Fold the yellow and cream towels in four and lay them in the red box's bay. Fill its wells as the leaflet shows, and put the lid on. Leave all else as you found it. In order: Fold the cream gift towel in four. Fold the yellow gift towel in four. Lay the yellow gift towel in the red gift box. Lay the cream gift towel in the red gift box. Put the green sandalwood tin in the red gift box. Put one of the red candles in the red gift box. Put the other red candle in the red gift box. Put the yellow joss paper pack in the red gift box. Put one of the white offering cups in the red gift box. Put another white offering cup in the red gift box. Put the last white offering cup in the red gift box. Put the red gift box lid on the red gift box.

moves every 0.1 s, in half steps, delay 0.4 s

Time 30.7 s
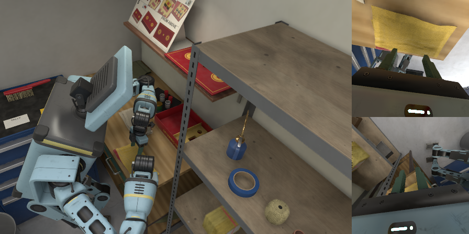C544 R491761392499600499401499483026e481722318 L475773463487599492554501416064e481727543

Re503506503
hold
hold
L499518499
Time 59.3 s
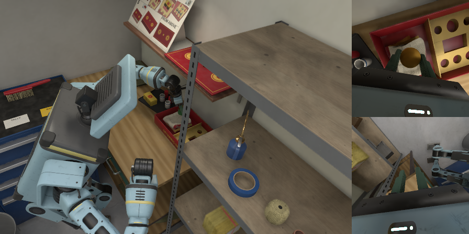C544 R491763392500600499401500483026e483733320 L545767541536593506517500401046e457722571

L578510429499478499500e574500403
L570524437499480499500
L546548459501488499500
L523564481501494499500
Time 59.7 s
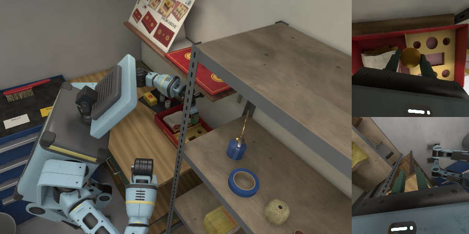C544 R491763392500600499401500483026e483733320 L565767524534593513534501406046e477720552

L506560497
L501544501
L499524501
hold
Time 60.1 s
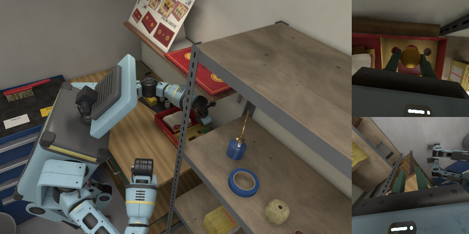C544 R491763392500600499401500483026e483733320 L575777513533593517544501410046e487724536

hold
L500500500
hold
L504502499
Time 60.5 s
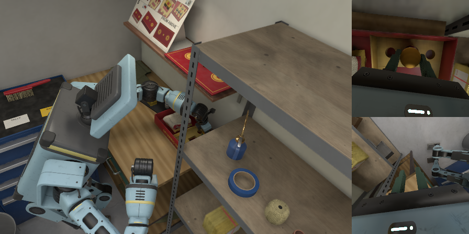C544 R491763392500600499401500483026e483733320 L575783514534593517544500410046e487727536

L507506496
L507508496
L507508499
L504508499
L501510499
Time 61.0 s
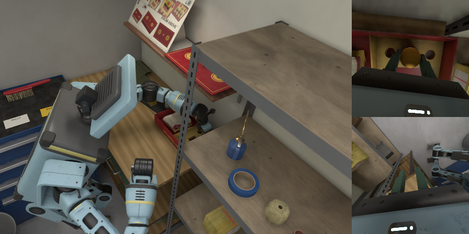C544 R491763392500600499401500483026e483733320 L576783513533593516543500410046e487728535

L500510500
L500510500
L500510500
L500512500
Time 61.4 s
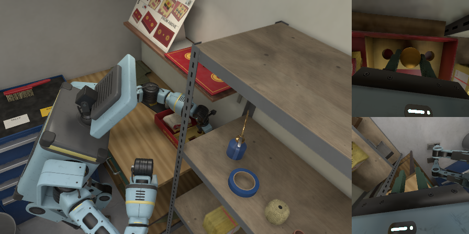C544 R491763392500600499401500483026e483733320 L577785513534593516543500410046e488729534

L500512500
L500510500
L500510500
L500512500
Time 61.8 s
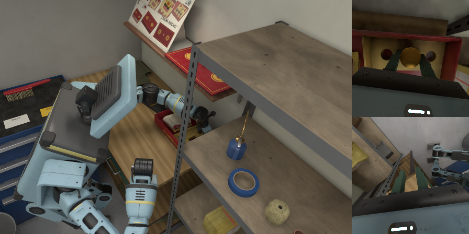C544 R491763392500600499401500483026e483733320 L577788513533593517543500410046e488730533

L500512500
L500500500
hold
hold
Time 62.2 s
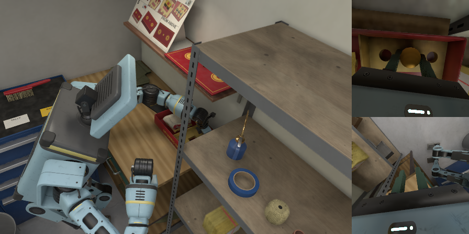C544 R491763392500600499401500483026e483733320 L577790513534593517543500410046e488731533

hold
hold
hold
L499500501500500500510
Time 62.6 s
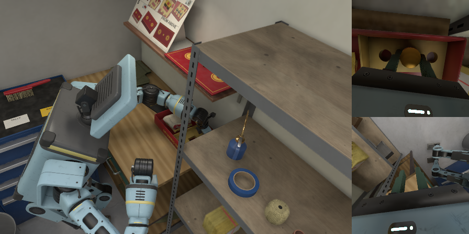C544 R491763392500600499401500483026e483733320 L577790513534593517543500410046e488731533

L499500501500500500509
hold
L499486499
L500462500
L500432503
L496410507500500500496
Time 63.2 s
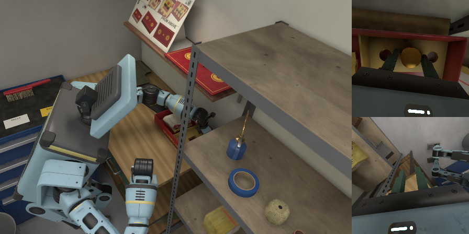C544 R491763392500600499401500483026e483733320 L577790513534593517543500410055e488731533

L479416531
L460442565499498501496
L444470592
L436488604500498500496
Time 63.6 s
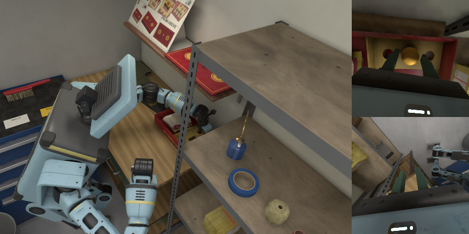C544 R491763392500600499401500483026e483733320 L577779514534593517543500410051e487724535

L433500604
L435502603500498500500
L433500604
L433500607499498501500e422496563
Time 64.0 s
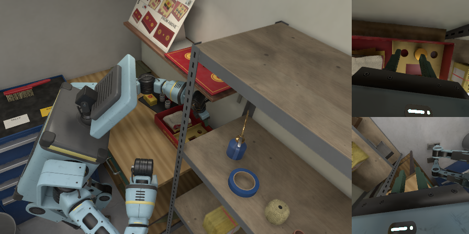C544 R491763392500600499401500483026e483733320 L565768532533593517545500411043e476721553

L435500606499498501500
L436500604501498501500
L433502604501498501500
L433500604500496500500
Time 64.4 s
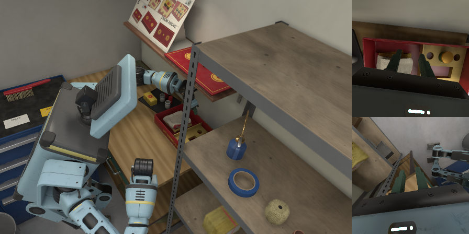C544 R491763392500600500401500483026e483733320 L550768555533593517546500411043e459721569

L433500604
L435500606500498500500
L435500606500498500500
L436500604500498500500
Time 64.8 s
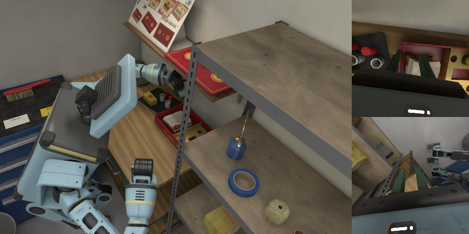C544 R491763392500600500401500483026e483733320 L537768575533593518547500412043e442722579

L439508596500498500500
L447520583500498500500
L464532558
L485538525
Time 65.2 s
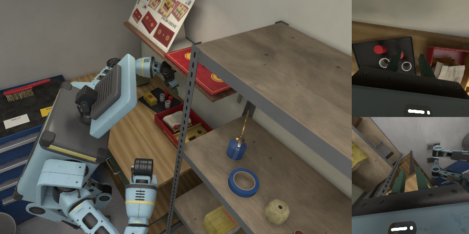C544 R491763392500600499401500483026e483733320 L523768598533593518548500413043e427722583

L497532503
hold
L500502500
hold
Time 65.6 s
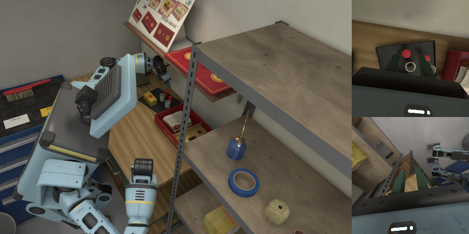C544 R491763392500600499401500483026e483733320 L513773614532593518549499413043e421723584

hold
L501512501500498500500
L504528502
L504542502
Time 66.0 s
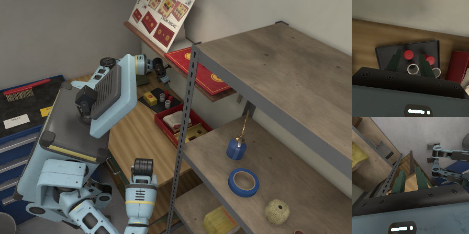C544 R491763392500600499401500483026e483733320 L513776614532593518549500413043e420723584

L503550500501500499500
L501548501
L500538500
L500524500
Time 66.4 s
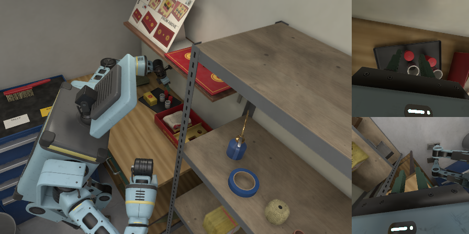C544 R491763392500600499401500483026e483733320 L513783614532593518550500413043e421724584

hold
hold
L500498500500500500496
hold
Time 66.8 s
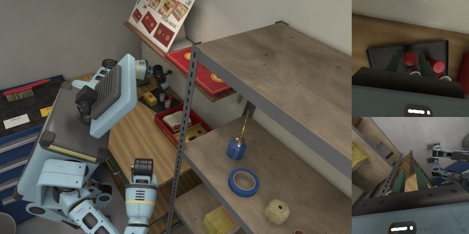C544 R491763392500600499401500483026e483733320 L513790614532593519550500413043e422726584

L500500500500500500496
hold
L500500500500500500496
hold
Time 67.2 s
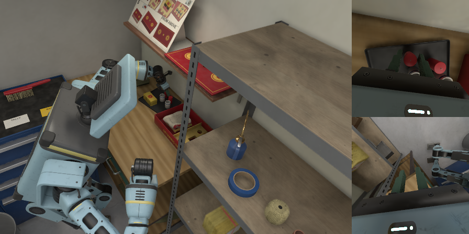C544 R491763392500600499401500483026e483733320 L513790614532593519550500413035e422726584

L500500500500500500496
hold
L500500500500500500496
hold
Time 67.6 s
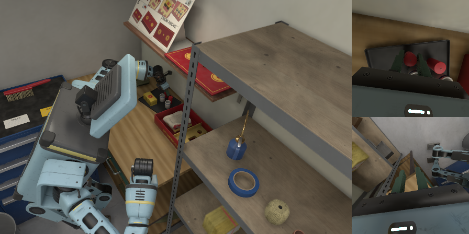C544 R491763392500600499401500483026e483733320 L513790614532593519550500413031e422726584

L500500500500500500496
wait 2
L500476500
L500448500
L500422497
L506410489
Re501500501 L525422460500504500500e517482498
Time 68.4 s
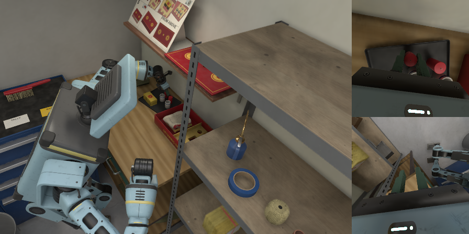C544 R491763392500600499401500483026e483733320 L513790614532593519550500413028e422726584

L546446429499506501500
L561470410501506501500
L565492400501508501500
L567500396500508500500
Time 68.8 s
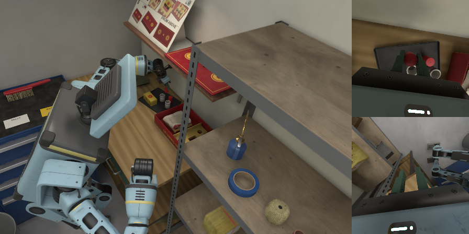C544 R491763392500600499401500483026e483733320 L514772612533593519550500413028e422723584

L565502394499508499500
L565502394499508499500
L567500396500508500500e573494470
L567500396500508500500e576490464
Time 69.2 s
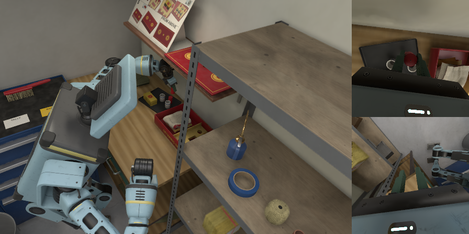C544 R491763392500600499401500483026e483733320 L528767592533593517545501411028e435722581

L567500396500508500500
L565502397500508500500
L567498396500508500500
L567500396500508500500
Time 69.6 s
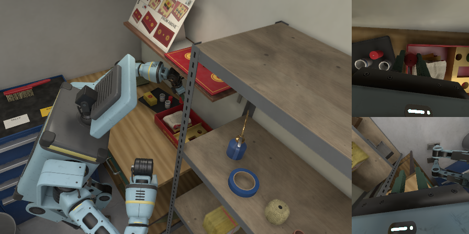C544 R491763392500600499401500483026e483733320 L543767569534593515540500408028e451721575

L567500396499508499500
L565500397499508499500
L567500396500508500500
L567500396500508500500e564490404
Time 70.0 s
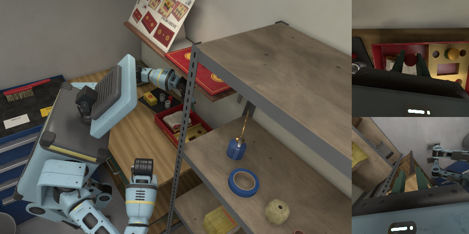C544 R491763392500600499401500483026e483733320 L557767546535593513534500406028e468721562

L565500397501508499500
L562506403500508497500
L556520411499506499500
L540544440500504500500
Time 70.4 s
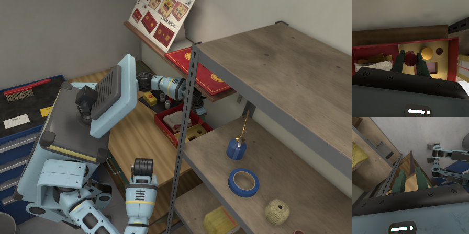C544 R491763392500600499401500483026e483733320 L572768523535593510528500404028e483721543

L522564468
L509564492
L503548500
L499524501
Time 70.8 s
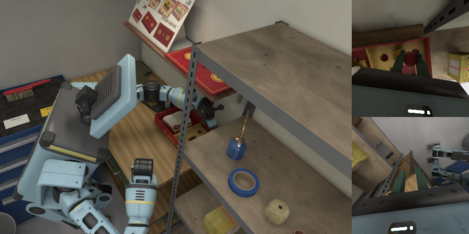C544 R491763392500600499401500483026e483733320 L586772501536593508523500403028e493722520

hold
L499500501
hold
L500502500
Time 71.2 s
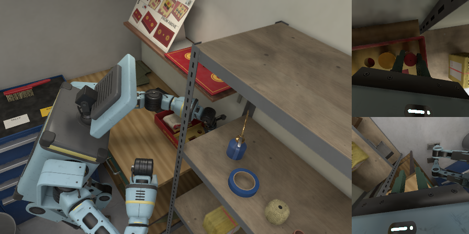C544 R491763392500600499401500483026e483733320 L587782500536593509523500403028e493728517

L500506500
L499510499
L499510499
L500510500
L500510500
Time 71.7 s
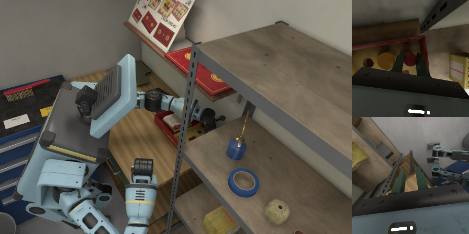C544 R491763392500600499401500483026e483733320 L587783500536593509523500403028e493728517

L500512500
L500512500
L500512500
L500510500
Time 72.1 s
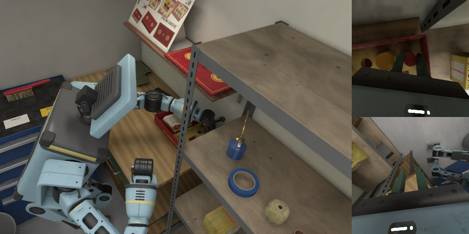C544 R491763392500600499401500483026e483733320 L587785500536593509523500403028e493729517

L500510500
L500512500
L500512500
L500510500
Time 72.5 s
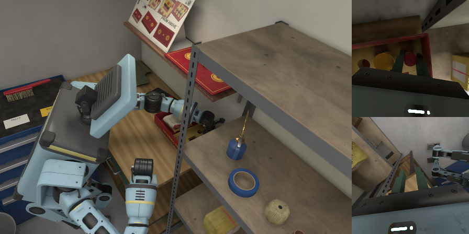C544 R491763392500600499401500483026e483733320 L587788500536593509523500403028e493731516

L500512500
L500500500
hold
hold
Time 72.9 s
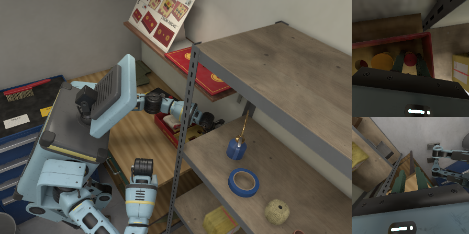C544 R491763392500600499401500483026e483733320 L587790500536593509523500403028e493731516

hold
hold
hold
L500500500500500500510
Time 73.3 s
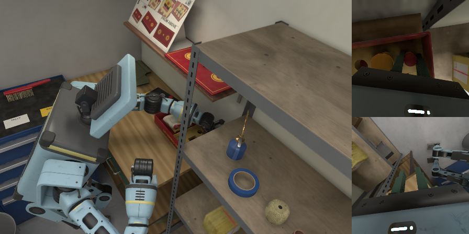C544 R491763392500600499401500483026e483733320 L587790500536593509523500403028e493731516

L500500500500500500509
hold
hold
L500498500
L500480500
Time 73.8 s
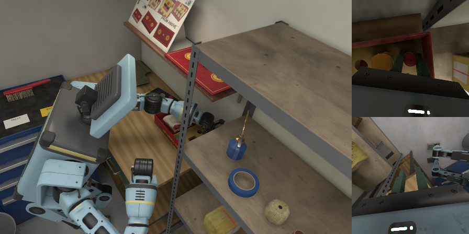C544 R491763392500600499401500483026e483733320 L587790500536593509523500403038e493731516

L500454500
L498426504
L493412510500498500507
L473424539500492500500
L451448571500484500500
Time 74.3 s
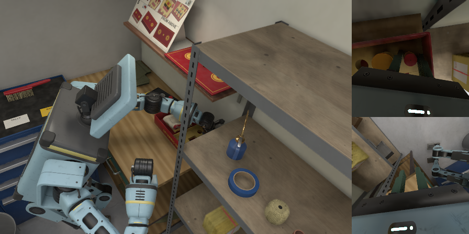C544 R491763392500600499401500483026e483733320 L587785500536593509523500403037e493729517

L439476596500478500500
L432492603499476501500
L431500604499474501500
L432502603500474500500
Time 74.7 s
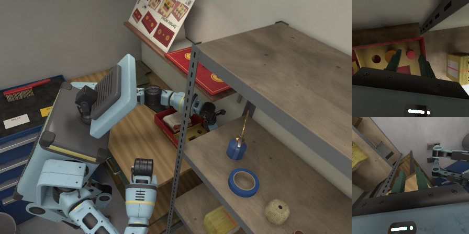C544 R491763392500600500401500483026e483733320 L581769508536593511529500404044e489721530

L431502604501476501500
L431502604500476503500
L431500604499474501500
L431502601500476500500
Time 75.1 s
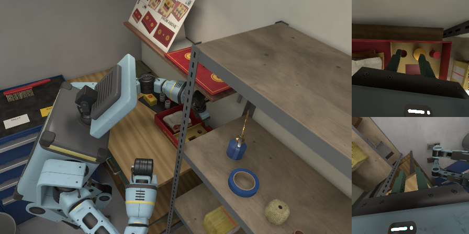C544 R491763392500600500401500483026e483733320 L568768528534593517545500410044e477721552

L431500604500476500500e432494553
L431500604500476500500
L431500601500476500500
L431502601500474503500
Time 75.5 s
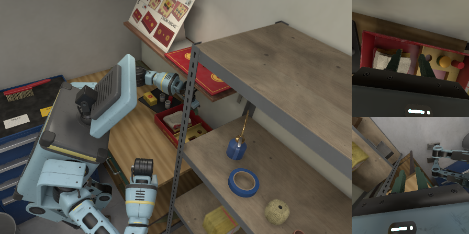C544 R491763392500600500401500483026e483733320 L551768553530593523562500422044e462721567

L432502603500474503500
L433502599500476500500
L439512590500480500500
L448524576500482500500
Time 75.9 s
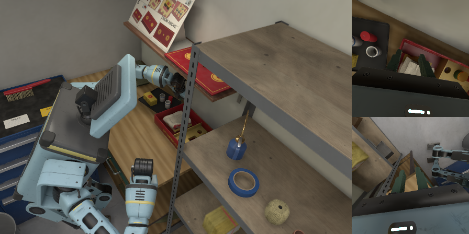C544 R491763392500600499401500483026e483733320 L537768573526593528574499433044e446721577

L470536544500488500500
L490538515
L499526501
hold
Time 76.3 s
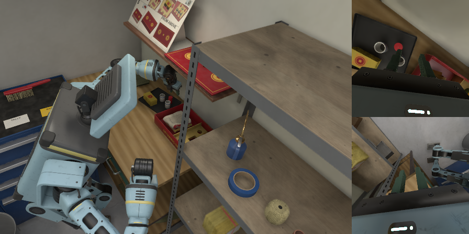C544 R491763392500600499401500483026e483733320 L521771596520593531585499448044e434722581

hold
hold
L503518503501500501500
L504536504
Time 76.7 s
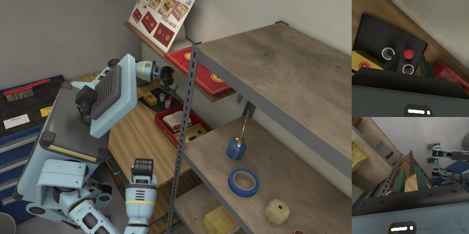C544 R491763392500600499401500483026e483733320 L520776598519593532586499450044e432724582

L504546504e504502499
L501548501
L500542500
L500534500
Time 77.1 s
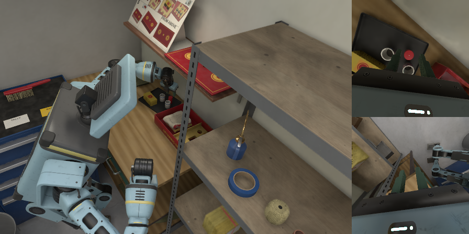C544 R491763392500600499401500483026e483733320 L521781598519593533586500450044e433725581

L500518500
hold
hold
L500500500500500500496
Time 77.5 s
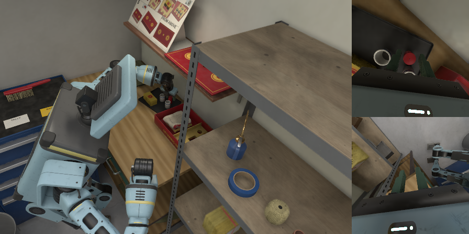C544 R491763392500600499401500483026e483733320 L521790599518593533586500450044e434726581

L500500500
L500500500500500500496
hold
L500500500500500500496
hold
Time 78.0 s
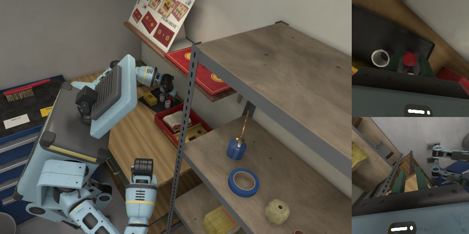C544 R491763392500600499401500483026e483733320 L521790599519593533586500450040e434726581

L500500500500500500496
hold
L500500500500500500496
hold
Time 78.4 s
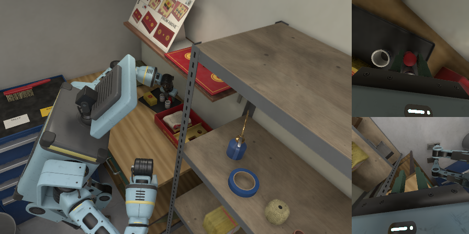C544 R491763392500600499401500483026e483733320 L521790599519593533586500450033e434726581

L500500500500500500496
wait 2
L500478500
L500452500
L500426497
L503414492500502500500
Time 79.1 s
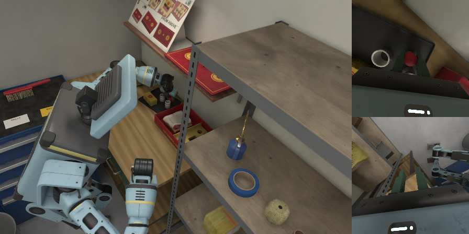C544 R491763392500600499401500483026e483733320 L521790599518593533586500450028e434726581

L519420468500506500500
L538438442500510500500
L555466418500514500500
L561490407500516500500
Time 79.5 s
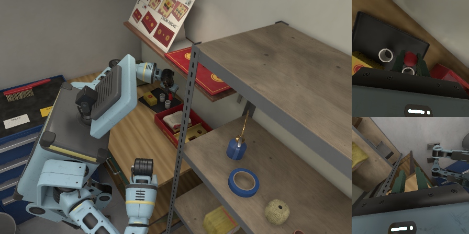C544 R491763392500600499401500483026e483733320 L521775598519593532586500449028e433723582

L564500401500516500500e566492471
L564502401500516500500e569490465
L564500401500516500500
L564504401500518500500
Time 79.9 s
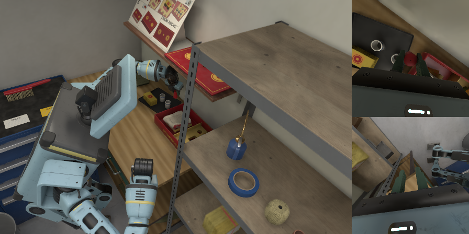C544 R491763392500600499401500483026e483733320 L534767579523593530580500440028e444721578

L565500403500518500500
L565498400500518500500
L565498400499516499500
L562502403499516499500
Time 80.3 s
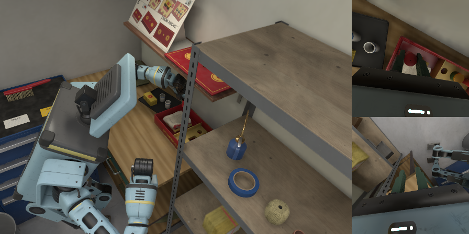C544 R491763392500600499401500483026e483733320 L548767557526593527571500430028e459720569

L558512410501516499500e557498435
L552524418501514499500
L534544446499510499500
L516562476
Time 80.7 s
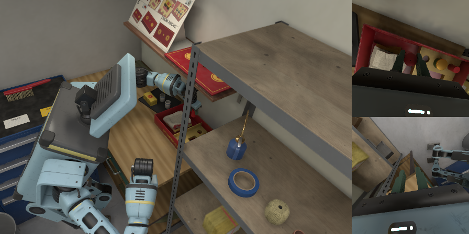C544 R491763392500600499401500483026e483733320 L560767538529593523563500423028e474721556

L504560496
L500542500
L500522500
L500508500
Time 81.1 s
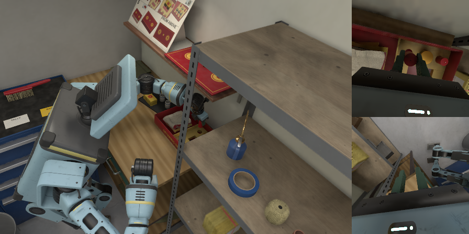C544 R491763392500600499401500483026e483733320 L568778525531593521557500418028e481724546

hold
hold
hold
L499504501
